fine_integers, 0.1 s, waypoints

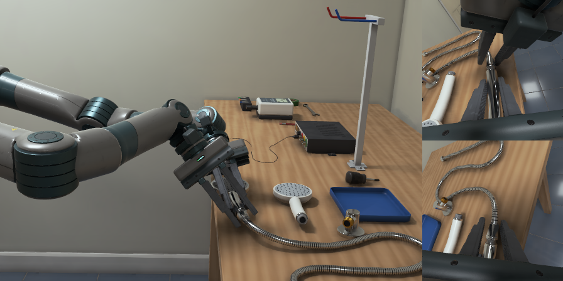R 768 -406 33, 56 -43 -71, -80 -6 -60, 33. L 771 -331 25, 13 -85 -51, -96 2 -27, 25. Camera 495 -1458 529, 18 94 -29, 98 -17 4
76812,-40601,3327,-18797,20562,-11310,3295,77075,-33127,2517,15088,-18014,11486,2482

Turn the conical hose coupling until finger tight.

76855,-40327,3529,-17711,19390,-12169,0,77091,-33058,2559,15099,-17969,11480,10
